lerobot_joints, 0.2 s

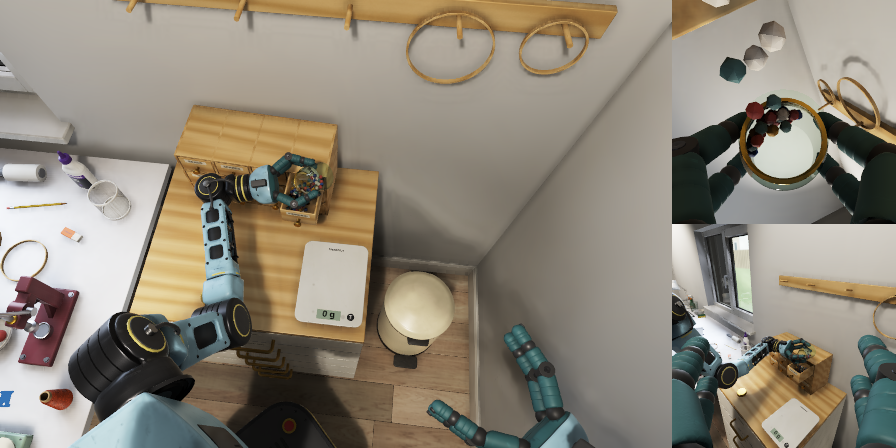R joints 38 31 -7 117 114 -75 58, 411 -67 575, -1 100 -7, 100 1 4, 112, tips 19 -66 131, 19 66 131, -19 66 131, -19 -66 131. L joints 22 3 64 80 -100 97 -20, 512 420 289, 82 -56 13, 47 79 40, 43, tips 19 29 130, 19 -30 131, -19 -34 131, -19 33 131. Torso joints 834. Camera 233 -17 1136, 27 34 -90, 78 -62 0
{"right_j1.pos": 38.2, "right_j2.pos": 30.8, "right_j3.pos": -6.5, "right_j4.pos": 117.4, "right_j5.pos": 113.9, "right_j6.pos": -74.9, "right_j7.pos": 57.6, "right_grip.pos": 100, "right_thumb_x.pos": 18.6, "right_thumb_y.pos": -65.8, "right_thumb_z.pos": 131.2, "right_index_x.pos": 18.6, "right_index_y.pos": 65.7, "right_index_z.pos": 131.2, "right_middle_x.pos": -18.6, "right_middle_y.pos": 65.7, "right_middle_z.pos": 131.2, "right_ring_x.pos": -18.6, "right_ring_y.pos": -65.7, "right_ring_z.pos": 131.2, "left_j1.pos": 21.9, "left_j2.pos": 2.5, "left_j3.pos": 63.9, "left_j4.pos": 80.4, "left_j5.pos": -100.4, "left_j6.pos": 96.9, "left_j7.pos": -20.3, "left_grip.pos": 39, "left_thumb_x.pos": 19.0, "left_thumb_y.pos": 29.5, "left_thumb_z.pos": 130.4, "left_index_x.pos": 18.6, "left_index_y.pos": -30.1, "left_index_z.pos": 130.7, "left_middle_x.pos": -18.6, "left_middle_y.pos": -33.8, "left_middle_z.pos": 130.8, "left_ring_x.pos": -18.6, "left_ring_y.pos": 32.6, "left_ring_z.pos": 130.9, "t1.pos": 834.0}

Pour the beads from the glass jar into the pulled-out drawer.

{"right_j1.pos": 38.1, "right_j2.pos": 30.8, "right_j3.pos": -6.5, "right_j4.pos": 117.4, "right_j5.pos": 114.0, "right_j6.pos": -74.9, "right_j7.pos": 57.6, "right_grip.pos": 100, "right_thumb_x.pos": 18.6, "right_thumb_y.pos": -65.8, "right_thumb_z.pos": 131.2, "right_index_x.pos": 18.6, "right_index_y.pos": 65.7, "right_index_z.pos": 131.2, "right_middle_x.pos": -18.6, "right_middle_y.pos": 65.7, "right_middle_z.pos": 131.2, "right_ring_x.pos": -18.6, "right_ring_y.pos": -65.7, "right_ring_z.pos": 131.2, "left_j1.pos": 22.5, "left_j2.pos": 1.3, "left_j3.pos": 65.6, "left_j4.pos": 81.2, "left_j5.pos": -98.6, "left_j6.pos": 95.9, "left_j7.pos": -15.3, "left_grip.pos": 26, "left_thumb_x.pos": 18.8, "left_thumb_y.pos": 13.0, "left_thumb_z.pos": 126.4, "left_index_x.pos": 18.6, "left_index_y.pos": -4.0, "left_index_z.pos": 122.7, "left_middle_x.pos": -18.6, "left_middle_y.pos": -6.7, "left_middle_z.pos": 123.8, "left_ring_x.pos": -18.6, "left_ring_y.pos": 6.0, "left_ring_z.pos": 123.8, "t1.pos": 834.0}
